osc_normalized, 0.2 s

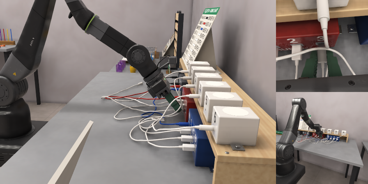R 704 -46 47, 63 -1 -78, 1 -100 2, 17. Base. Camera 642 -938 362, -8 96 -28, 100 9 1

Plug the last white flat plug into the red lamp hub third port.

[0.049, -0.006, 0.004, 0.000, 0.000, 0.000, 0.81, 0.000, 0.000, 0.000]
